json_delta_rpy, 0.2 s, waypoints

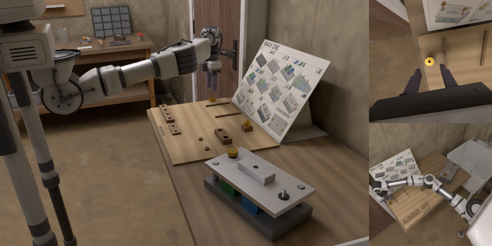R 823 302 80, 0 -1 -100, -2 -100 1, 46. Base. Camera 305 -868 519, 28 86 -43, 94 -33 -5

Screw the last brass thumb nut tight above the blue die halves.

{"arm": {"position": {"x": 1.7, "y": 2.8, "z": -16.2}, "rotation": {"roll": 0.3, "pitch": -0.3, "yaw": 0.0}}, "base": {"forward": -0.1, "left": -0.2, "turn_left": 0.0}}
